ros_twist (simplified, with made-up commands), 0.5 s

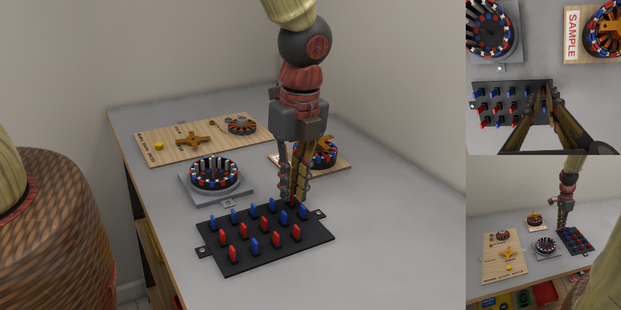R 535 89 42, 0 -1 -100, 96 27 -1, 14. Camera 335 -479 471, 13 85 -51, 99 -16 -1

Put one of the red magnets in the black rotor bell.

twist: {linear: {x: 0.000, y: 0.000, z: -0.002}, angular: {x: -0.01, y: -0.01, z: 0.00}}
gripper: {position: 0.000}
